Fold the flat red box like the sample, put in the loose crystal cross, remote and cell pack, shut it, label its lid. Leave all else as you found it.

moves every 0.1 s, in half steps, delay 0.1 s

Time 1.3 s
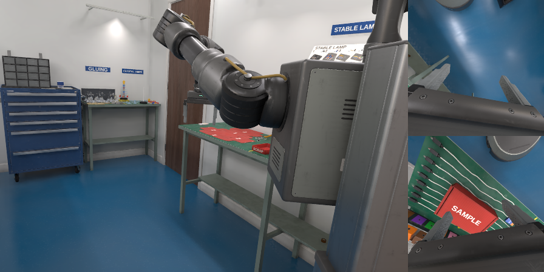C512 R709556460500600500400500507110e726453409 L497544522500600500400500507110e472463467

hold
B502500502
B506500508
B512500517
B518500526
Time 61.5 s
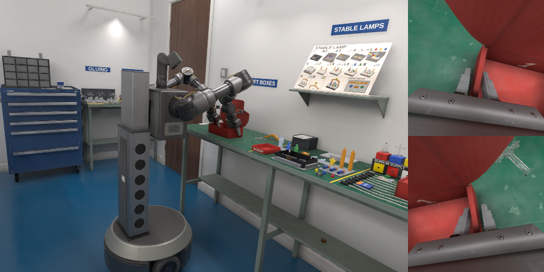C512 R567593703542585532561500421024e555499634 L535593745542585532561500421024e468498755

hold
L506500511509496504506
L510496522518492508500
L511498520519490511500
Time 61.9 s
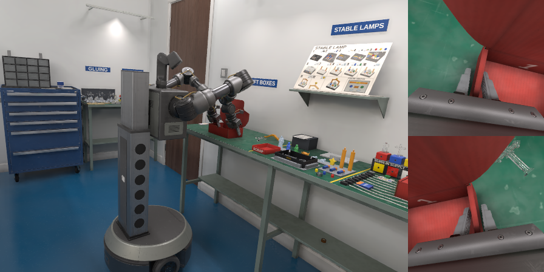C512 R566593703542585532561500421024e555499634 L535593746540584536562504422029e469499754

L506504511516490509500
L504514506512494503500
L504518506509498495500e517510481
L503520508506500492500
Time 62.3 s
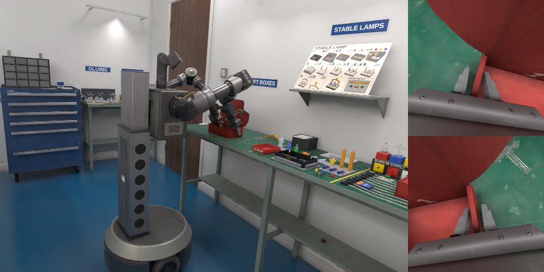C512 R567593703542585532561500421024e555499634 L537594749534582546566514426030e475499746

L505526509506500492500
L506532511506500492500
L508536512508500491500e515536505
L508536512e515538505
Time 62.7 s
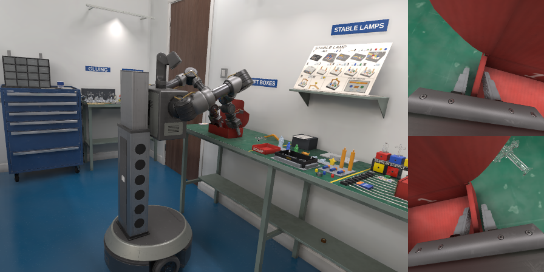C512 R566592703542585533561500421024e555499634 L537594749536580547566513426030e476499745

Le514532502
L505526509505500493500e509524504
L502514505503500497500e504516506
L501502503499502497500
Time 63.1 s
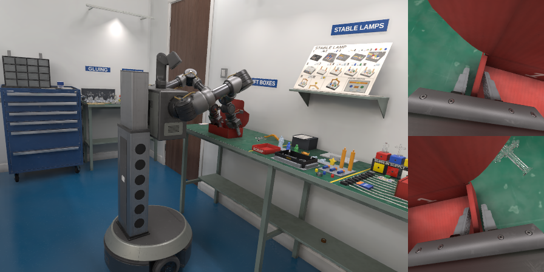C512 R566593703542585533561500421024e555499634 L537594749534582546566514426030e476501747

L501492498495504496494
L496490489487510490500
L494494480480516485500
L494498484484514486500
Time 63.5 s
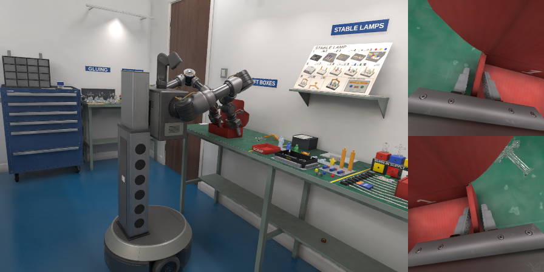C512 R567593703542585532561500421024e555499633 L536593747538584538563507422030e472501752

hold
hold
hold
hold
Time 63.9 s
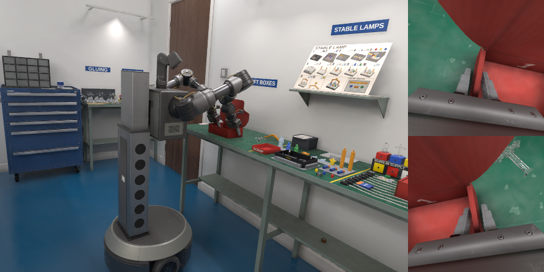C512 R567593703542585532561500421024e555499634 L536593745543585531559500419024e467502758

hold
hold
hold
hold
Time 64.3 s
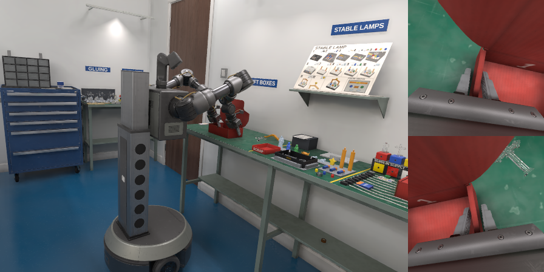C512 R567593703542585532561500421024e555499634 L536593746543585531559500419024e467502758

R495488498497500501500e491484500 L495488498498500504500
R490470493496502505500e487472494 L490472493495500507500
R481444483491502511500e485454480 L479446489493498510500
R476428470489502515507e485446465 L468430484490498513536
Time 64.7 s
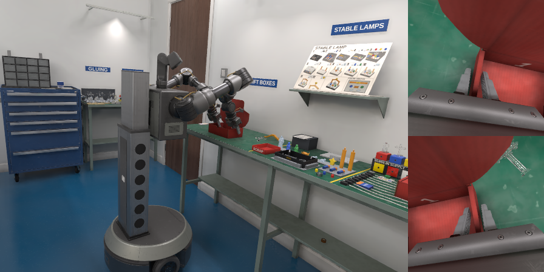C512 R565589702540586530560500420024e553496633 L534590745540587530559500419024e466500758

R479424454488498517500 L453424488488498517500
R487434440489494515500 L440432502488498517500
R507452424491490511500 L430450526493498512500
R528470412493486506500 L426468549494498508500
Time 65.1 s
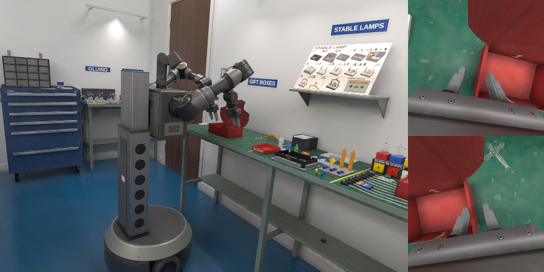C512 R562575692530592524562500422031e552486623 L524575744531592523560500420055e458489758

R549486412497482503500 L431484568496496505500e420492548
R564496419497480503500 L438494582497496503500e420500548
R576502437497480503500 L450504589498496504500
R584506458497480501500 L459512598498496504500
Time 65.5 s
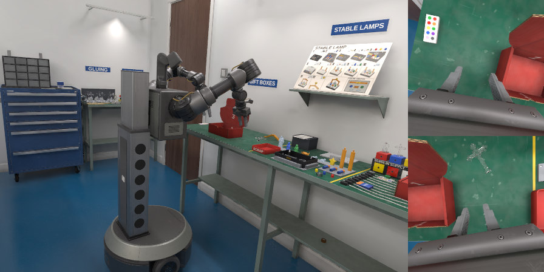C512 R572572675525594525572500430031e557486602 L511572758528594522562500422060e442487768

R587508495497480501500e525538483 L473522602498496504500
R590508524497480501500 L481530603498496504500
R590508548497480501500 L490538603498496504500
R590508559497480501500 L493540602499496502500
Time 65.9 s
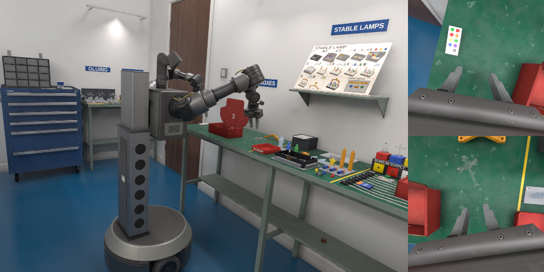C512 R590573675520594527581500441031e562492597 L505577778525595521564500423060e431493776

R581512564498480499500e509540580 L495538596499496502500
R566522559498480499500e507546579 L495534587e492544523
R537540551499482502500 L498526565500498500500e496540520
R508550543499484502500 L497518542500498500500e497524512
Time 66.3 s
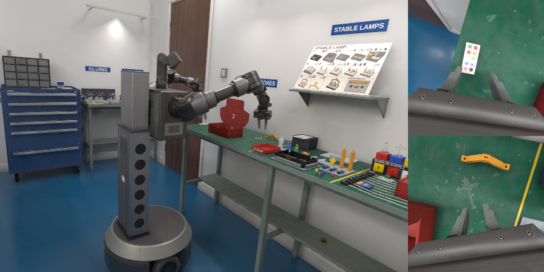C512 R605577687515595528588500453031e563500612 L504584797523595520566500425060e429501781

R487546529500488500500 L498506519500498500500
R484536517499490497500 L498500505
R490518509
R495508502500498500500
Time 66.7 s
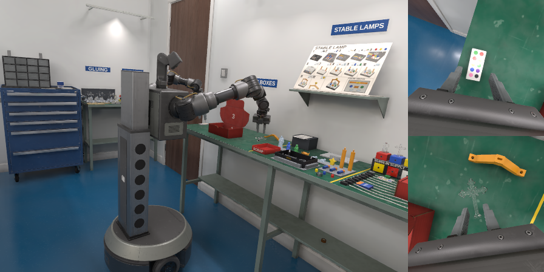C512 R604585692512595528592500461031e564506619 L504586801523595520566500425060e429505783

hold
hold
hold
hold
hold
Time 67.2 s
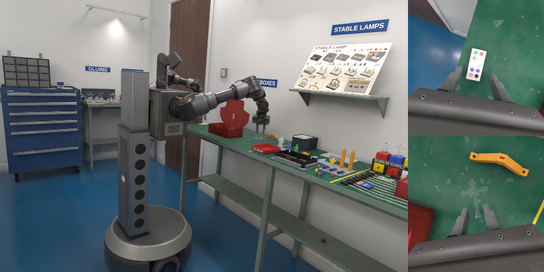C512 R603586692512595528592500461031e564506619 L504586801523595520567500425060e429505783

R500498500 L500498500
R500496500
hold
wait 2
R500516504500502500500 L505514504
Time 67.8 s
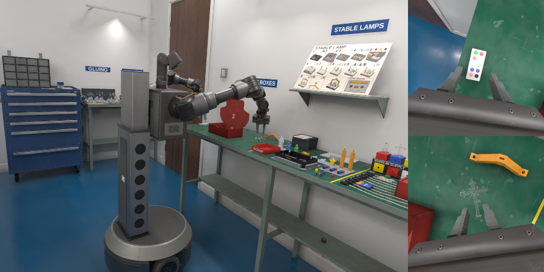C512 R603585693512595528592500461031e564506619 L504585801523595520567500425060e429504783

R502532510 L508530508
R504550515500504500500 L512548512
R506556516 L512556512
R505544513 L511546509501500498500
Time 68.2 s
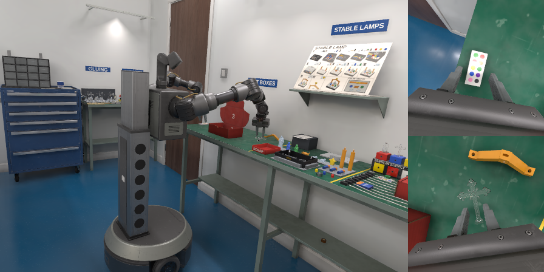C512 R604593695513595528591500459031e565510621 L506592802523595520567500425060e431508783

R503526508500500500477 L507528505501500498476
R501510503
hold
R500500500 L500500500
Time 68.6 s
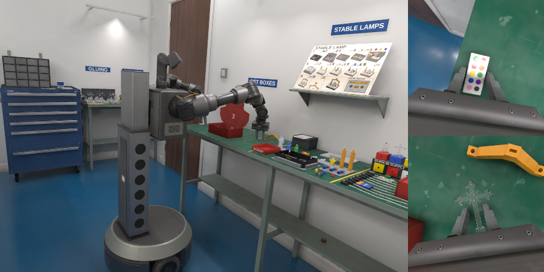C512 R605598696513595528591500459025e565514624 L507597803523595521567500425040e433512784

hold
L500500500
R500498500 L498498499500500500496
R498486495 L497486497
R495470491 L492470492
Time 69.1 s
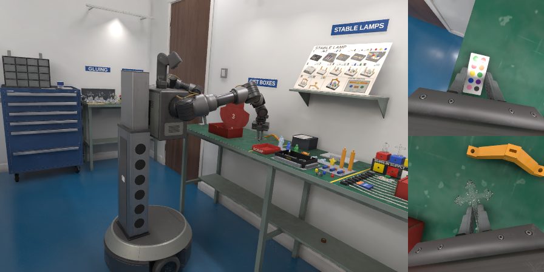C512 R605598696513595528591500459011e565514624 L507597803523595521567500425040e433512784

R493452486 L490452489
R492446483 L486446487
R494460489 L490462493
L495486498
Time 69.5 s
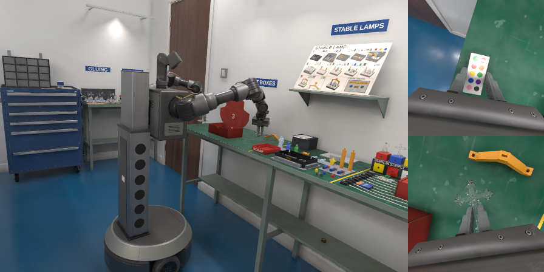C512 R603588693513595528591500459011e565509620 L505588801524595521567500425039e430507784

hold
R502502501
hold
R499492497 L498492495
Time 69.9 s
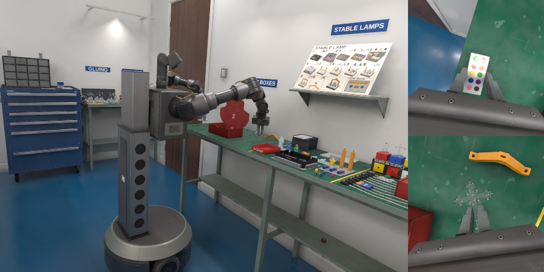C512 R603588693513595528591500459011e565508620 L504588802523595521567500425039e429506783

R501482494500502500500 L496480489
R506466487500506500500 L497468472
R514450478500512500500 L497458446500502500500e497466486
R511444465500518500500 L501456422e504460480
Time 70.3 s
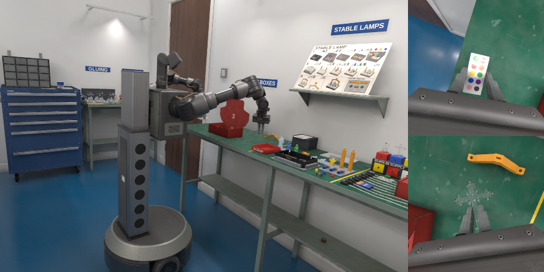C512 R604583692513595527590500456011e564506619 L504583798523595521567500425039e428504783

R498454455500524500500 L506460402500504500500e512460477
R473468447500528500500 L509466390499504502500
R447484437500530500500 L511468389499504502500
R427494433500530500500e501476422 L519474392499504502500
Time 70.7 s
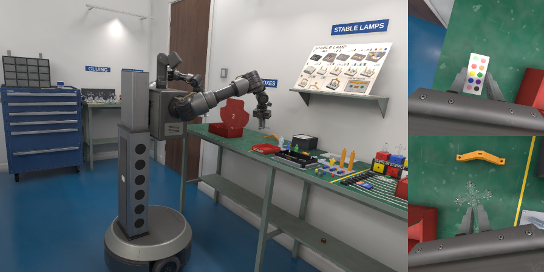C512 R602575682518595525581500441011e564500611 L505576778524595520565500424039e430496778

R420496432500528500500e496478429 L528480392500504500500
R421498435500528500500e494480439 L540488393500504500500
R424500439499528502500 L551496398498504499500
R439498449499522502500 L567500407498504499500
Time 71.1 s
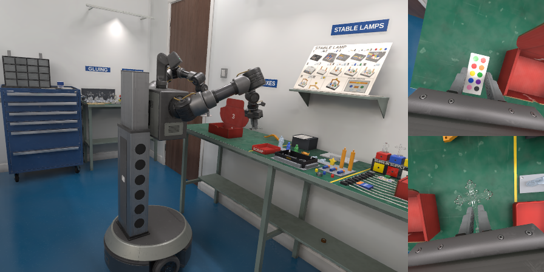C512 R586574669524595521567500426011e563495596 L512572756524595520563500422039e441491771

R459500465499516502500 L577506418
R476500481 L582506427500504500500e583500434
R488500493499504502500 L582508431500504500500e578504431
L571506443e563506440
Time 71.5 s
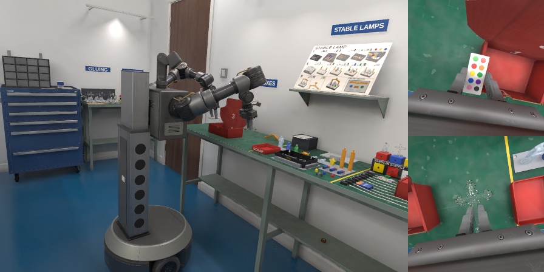C512 R579574662525595519560500420011e563494590 L525573741524595519561500421039e458490758

L550504461
L529502478
hold
L501500498500502500500
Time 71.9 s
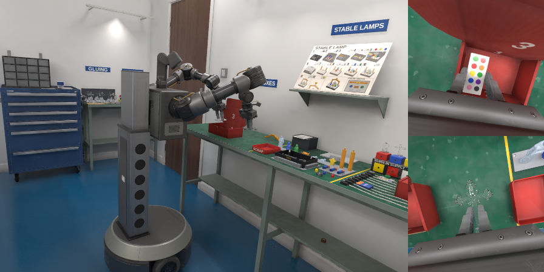C512 R578574662525595519559500420011e562493590 L537574732525595519560500420039e468491749

hold
hold
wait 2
L500516500
L500536500
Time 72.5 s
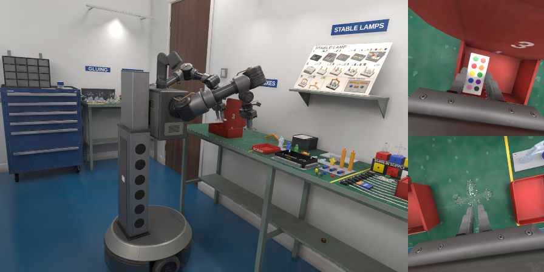C512 R578574662524595518559500420011e562493590 L537574732525595519560500420039e468491749

L500566500500498500500
L500584500
L500586500
L500570500
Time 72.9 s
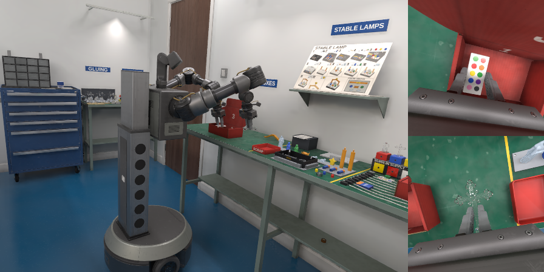C512 R578574662524595518559500420011e562493590 L537588732524595519560500420039e472498750

L498546499
L498528499498500499510
L500512500498500499508
hold
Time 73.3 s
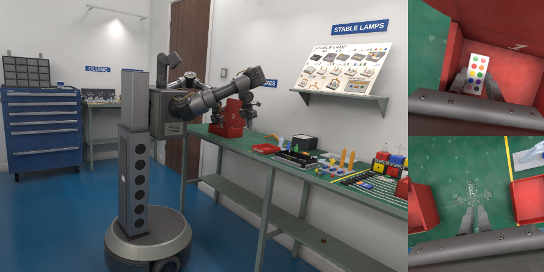C512 R578574662524595519559500420011e562493590 L536597732525595518560500420040e474506752

hold
R498500504 L500498500
R490500518 L500484500
R479500539 L500466500e492474492
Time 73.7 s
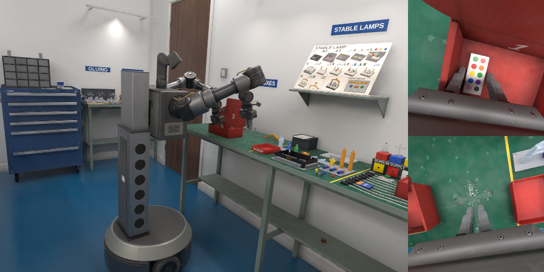C512 R578574663524595518559500420011e562493590 L537597732525595518560500420047e474506752

R464500567 L499438502e483454488
R450502589 L495418502
R442502603 L482414512
R443502606e469490611 L465426524499500502500
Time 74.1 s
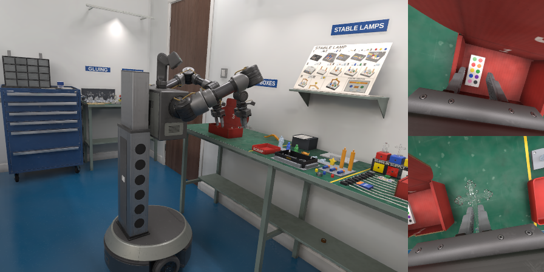C512 R570574677524595518559500420011e561492603 L536583732525595518560499420047e471498751

R445502607501498498500 L444448543498502504500
R443502606 L428464556498502505503
R445508600 L412472556496502505500
R449518591500500500500 L407470547495502507500
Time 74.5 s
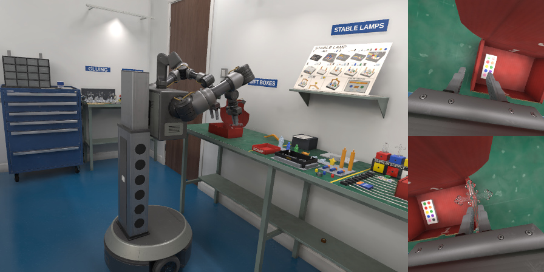C512 R559575698525595518560500420011e554491626 L524573741523596517560500420047e459491758

R466548562 L404462530e412460531
R483576534 L404454515498500505500e409446515
R496590509 L404450504497500507500e409452508
R499582502 L412454501497502507500e416468512
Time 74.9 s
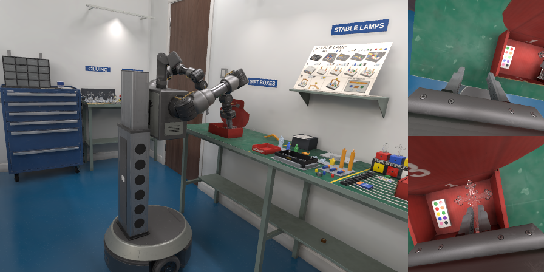C512 R552586710525595518560499420011e549497641 L504565747520597514559499419050e441484765

R500558500 L433466503498502505500
R498534499500500500507 L455478502
R501514498 L478490499
R501504498 L495494498499500502500
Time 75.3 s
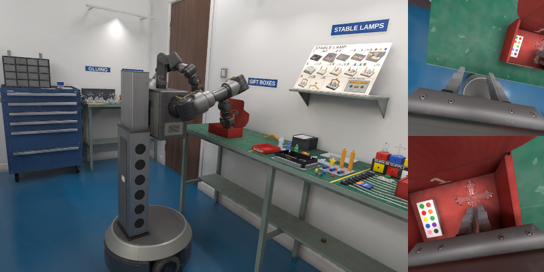C512 R552597710525595518560499420013e551505644 L492559747518598512558500419050e427479767

hold
R500498500
R500484500
R500464500
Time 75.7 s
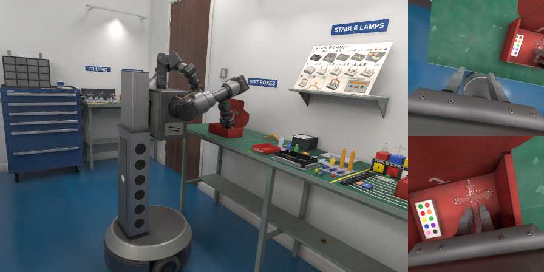C512 R552597710525595518560500420018e552506644 L492559747517598512558500419050e426479767

R501434498e487454485
R502414495e484442476
R510410476e492440459
R518426453499500502500
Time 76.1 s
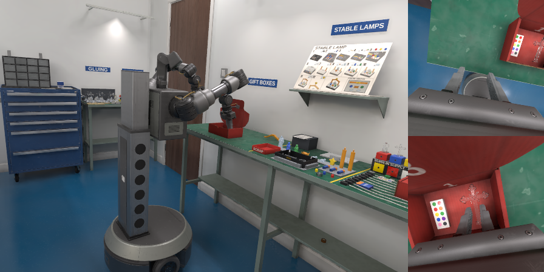C512 R553583709525595518560500420018e549498641 L492559747517598512558500419050e427479767

R532450427498500505500
R541470407496502505532 L501500498
R535476395496502505500
R520472395496502505500
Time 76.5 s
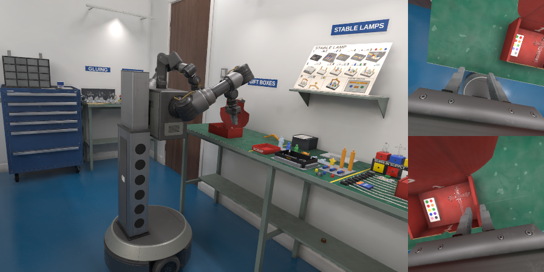C512 R559573694523596517559500420026e553491627 L492559747517598512558500419050e427479767

R499460397495502507500e509470404
R481454398e490454404
R472450400496502505500e475446408
R470454408496502505500e476456415
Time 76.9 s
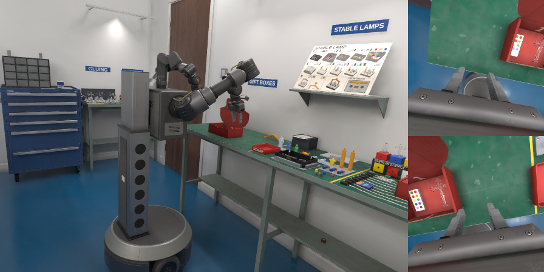C512 R559565673520597515559500419050e556485606 L492559747517598512558500419050e427479767

R478464431496500505500
R485478454497500503500
R492490479
hold
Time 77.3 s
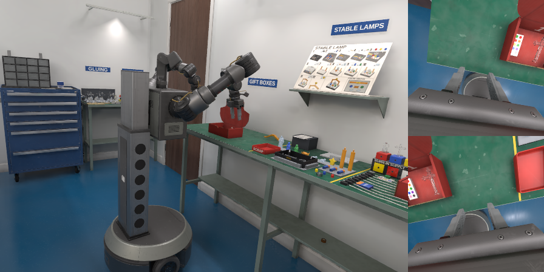C512 R555559660518598513558500419050e552479592 L492559747517598512558500419050e427479767

hold
hold
hold
B500500498
B500500491
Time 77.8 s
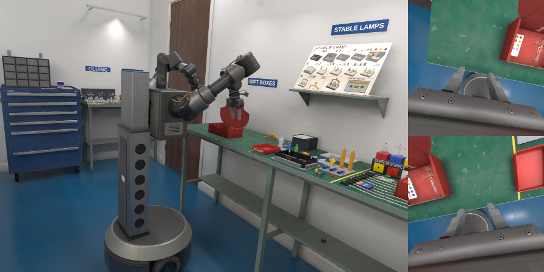C512 R554559660517598512558500419050e552478592 L492559747517598512558500419050e427479767

B500500481
R501500498 B500500470
R502500496 L503500497 B500500460
R502500496 B500500451
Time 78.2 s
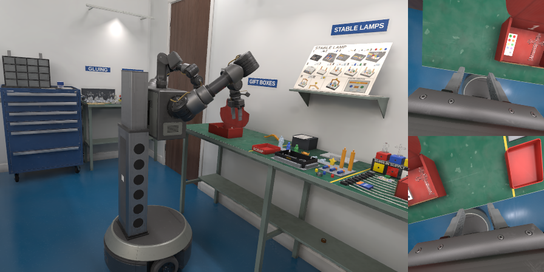C512 R555559652518598511553500415050e550478586 L498559743518598511553500415050e433479767

B500500443
B500500436
R499500497 B500500429
L501498498 B500500424
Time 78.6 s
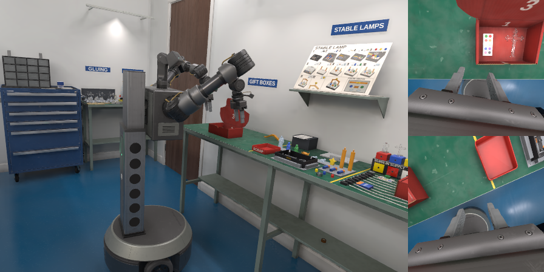C512 R557559631520598508538500408050e541478567 L516559730519598508538500408050e453479765

B500500419
R501498498 B500500416
B500500415
B500500414
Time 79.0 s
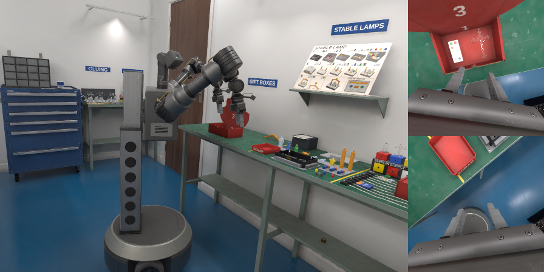C512 R552559601521598503516500401050e523478543 L535559707521598503516500401050e482479756

R498500499 B500500415
B500500417
B500500420
B500500425
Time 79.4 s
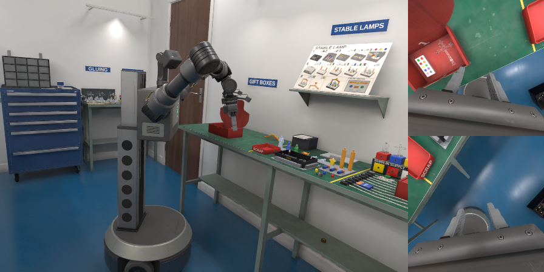C512 R540559572521598498492500400050e498478523 L549559679521598498492500400050e509479739

B500500430
B500500437
R501500503 B500500444
L499500502 B500500453
